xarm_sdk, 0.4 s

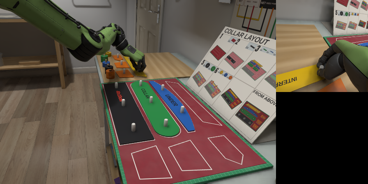R 454 -624 35, 29 -18 -94, -53 -85 0, 3, tips 15 38 124, 24 55 125, 6 58 125, -10 41 61. Base. Camera -512 -488 397, 88 -13 -45, -12 -99 3
arm.set_servo_cartesian([454.2, -623.7, 34.7, 180.0, -20.1, -32.0])
arm.set_gripper_position(30)
arm.move_thumb(14.6, 38.2, 124.1)
arm.move_index(23.7, 55.3, 124.9)
arm.move_middle(5.7, 58.0, 124.7)
arm.move_ring(-10.1, 40.6, 60.9)
base.move(0.0, 0.0, 0.0)

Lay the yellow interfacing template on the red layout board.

arm.set_servo_cartesian([454.9, -623.0, 78.5, 177.8, -21.0, -31.5])
arm.set_gripper_position(0)
arm.move_thumb(16.7, 49.0, 120.2)
arm.move_index(22.5, 50.5, 123.1)
arm.move_middle(5.5, 52.7, 122.7)
arm.move_ring(-10.1, 41.7, 56.3)
